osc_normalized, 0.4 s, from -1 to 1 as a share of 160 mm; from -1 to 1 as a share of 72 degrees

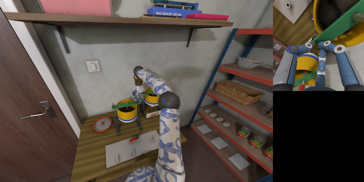R 609 -91 1141, -1 -1 -100, 95 30 -1, 11, tips 0 -17 147, 11 1 145, 1 12 142. Base. Camera 26 123 1621, 80 -27 -53, -32 -95 0

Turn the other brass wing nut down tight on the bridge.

[0.002, -0.002, -0.006, 0.000, 0.006, 0.185, 0.89, 0.006, 0.009, -0.006, -0.006, 0.008, -0.005, 0.000, -0.007, -0.002, 0.000, 0.000, 0.000]
